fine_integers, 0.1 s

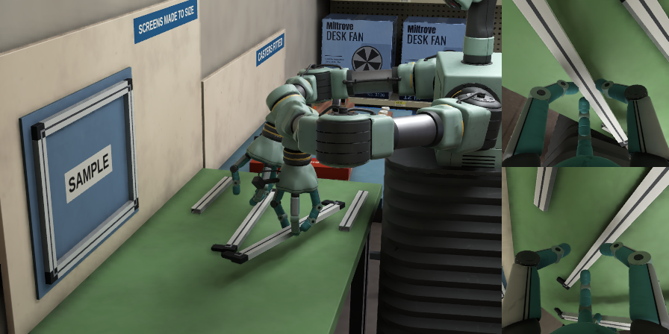R 532 58 910, 33 18 -93, -94 13 -31, 51, tips 0 -34 146, 29 17 146, -29 16 147. L 403 228 907, 0 0 -100, 88 -48 0, 26, tips 0 25 146, 15 -11 144, -15 -11 144. Base. Camera 241 1811 1581, 15 -93 -32, -99 -16 0
53171,5809,91010,-18519,20541,-1319,5111,0,-3404,14621,2898,1674,14642,-2878,1645,14654,40306,22768,90737,26976,16087,5,2607,0,2548,14626,1536,-1111,14392,-1506,-1105,14427,0,0,0

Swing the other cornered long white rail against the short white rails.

51802,7101,89877,-18494,20579,-1086,5159,0,-3453,14646,2923,1750,14658,-2910,1663,14663,39952,25682,90040,28379,13419,-20,1088,0,1682,14319,1204,-659,14181,-1104,-704,14226,8,10,1
